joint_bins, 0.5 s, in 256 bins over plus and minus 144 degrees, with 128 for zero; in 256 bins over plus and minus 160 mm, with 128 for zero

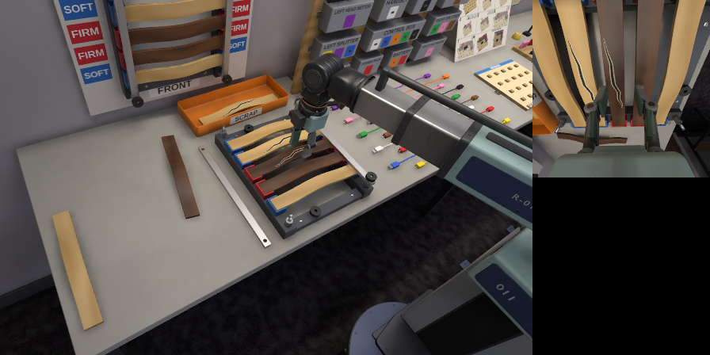R joints 74 87 83 83 0 -87 105, 220 -600 867, 0 0 -100, -1 100 0, 43. Torso joints 638. Base. Camera 726 -148 1517, -43 -47 -77, -84 53 14

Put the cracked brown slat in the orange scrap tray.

128 126 131 131 128 130 128 114 128 128 128 128
